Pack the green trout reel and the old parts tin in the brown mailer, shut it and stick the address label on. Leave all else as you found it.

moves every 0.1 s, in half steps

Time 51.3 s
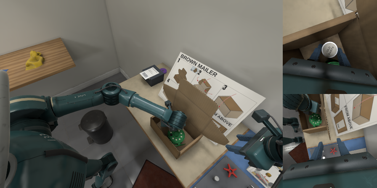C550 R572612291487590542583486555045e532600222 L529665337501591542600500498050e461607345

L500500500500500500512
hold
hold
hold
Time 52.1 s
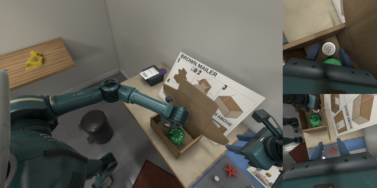C550 R572612291487590542583486555045e532600223 L529654337501591542600500499062e461603346

L498412499500504500500
L497430497502516501500
L495452496502526501500
L495462496502534501500
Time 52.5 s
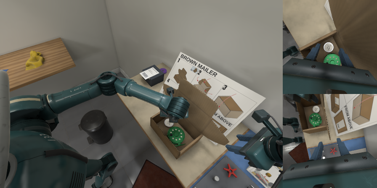C550 R572612291487590543583486555045e532600223 L529641336505591542599500488062e460595349

L493468495504536502500
L493468495504538502500
L493470495502538501500
L493470495502536501500
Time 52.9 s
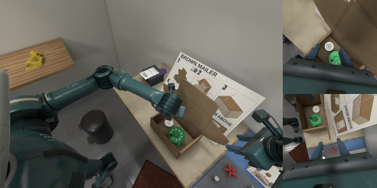C550 R572612291487590542583486555045e532600223 L527633335518590541590502457062e456591355

L493470497502536501500
L493470501502538501500
L492472503504538502500
L493474506504536502500
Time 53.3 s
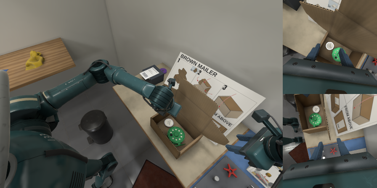C550 R572612291487590542583486555045e532600223 L526627335528589536575504433062e452588361

L492476509502536501500
L492476514502538501500
L493478516504538502500
L492480518502536501500
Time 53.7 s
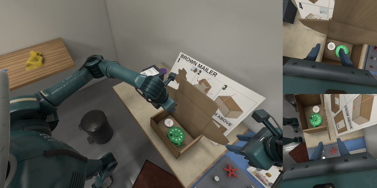C550 R572612291487590543583486555045e532600223 L524622338536589529553506415062e446586367

L490482522502536501500
L491484526502538501500
L491484526502538501500
L491484526502536501500
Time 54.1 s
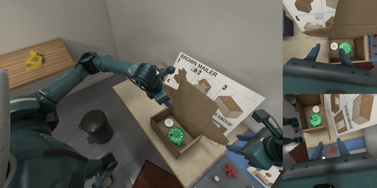C550 R572612291487590542583486555045e532600223 L522618344542589519527507404062e438586374

L492486529504536502500
L493486530504538502500
L493488530502538501500
L494490528502538501500
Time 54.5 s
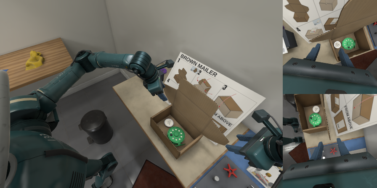C550 R572612291487590543583486555045e532600222 L520616350545589508499509400062e431587378

L497490527502538501500
L497490527504538500500
L500492526504538500500
L500494526502538501500
